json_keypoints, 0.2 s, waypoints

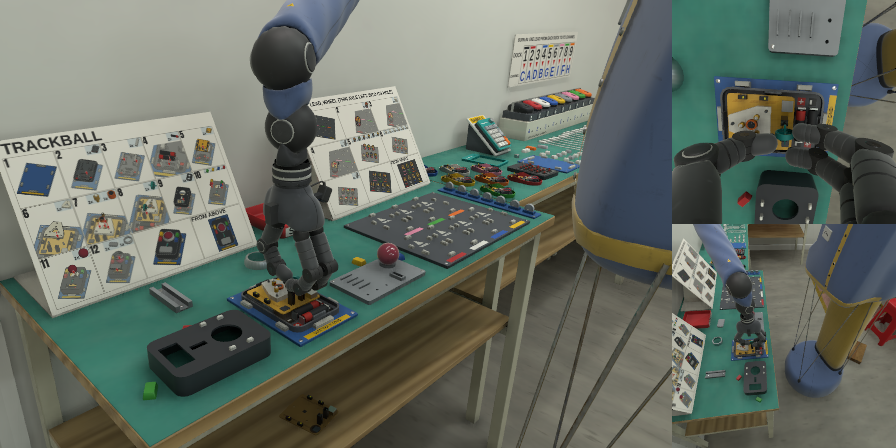R 570 48 48, -1 -1 -100, -95 31 0, 13, tips 0 -19 159, 15 19 161, -15 13 158. Camera 165 733 483, 40 -83 -38, -90 -44 3
{"arm": {"points": [570.6, 48.8, 167.7, 585.3, 43.0, 47.6, 554.2, 53.2, 47.7], "thumb": [0.0, -19.2, 158.6], "index": [15.2, 19.0, 160.7], "middle": [-15.2, 12.9, 158.4]}}

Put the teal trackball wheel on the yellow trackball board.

{"arm": {"points": [571.2, 46.5, 161.7, 580.1, 42.7, 41.6, 561.2, 49.9, 41.7], "thumb": [0.0, -15.6, 156.5], "index": [15.2, 12.9, 158.1], "middle": [-15.2, 13.4, 158.4]}}
